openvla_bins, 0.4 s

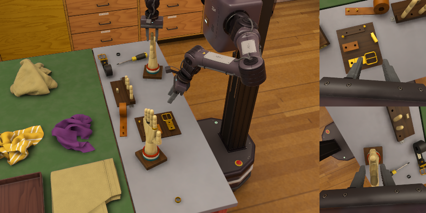R -39 -353 1933, -1 74 67, -100 -5 5, 34. L 51 -45 1767, -44 65 62, 6 -67 74, 46. Camera 1295, 1 -74 -67

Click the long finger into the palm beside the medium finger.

122 193 96 129 110 112 91 128 129 127 128 128 128 106
